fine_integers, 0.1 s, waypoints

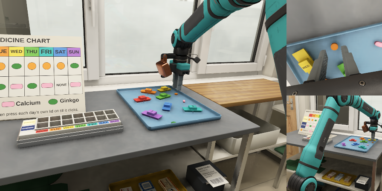R 848 -294 45, 0 0 -100, -99 12 0, 28. Camera 109 324 331, 81 -48 -34, -49 -87 5
84846,-29382,4488,-20763,23529,48,2801

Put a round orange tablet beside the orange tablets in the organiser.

84881,-29518,4227,-20625,23640,-26,2801
